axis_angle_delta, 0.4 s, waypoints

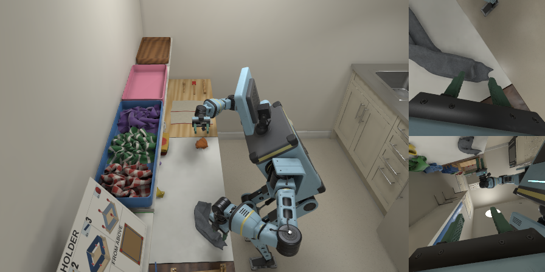R 450 -164 271, 1 100 1, -100 1 0, 60. L 381 394 64, 0 -1 -100, -64 77 0, 54. Base. Camera 518 1239 1348, -5 -78 -62, -100 5 2

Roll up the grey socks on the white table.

right gripper: 6.0
left position: 1.1 1.0 -2.8; rotation: -0.70 -0.69 0.16 1.5; gripper: 5.6
base: 0.0 0.0 0.0
